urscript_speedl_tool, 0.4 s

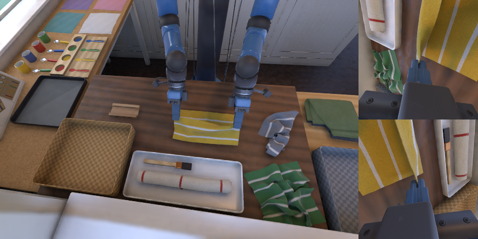R -53 632 365, -6 82 -57, -16 -57 -80, 2. L 190 631 320, -6 82 -57, 16 58 80, 2. Base. Camera 1540, -6 87 49, 100 6 0

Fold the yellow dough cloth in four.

speedl(in_tool([0.007, -0.076, -0.010, -0.10, 0.00, 0.02]), a=5) # right
rq_move(255) # right
speedl(in_tool([-0.008, 0.069, -0.004, 0.09, 0.01, 0.02]), a=5) # left
rq_move(255) # left
set_base([0.000, 0.000, 0.000])
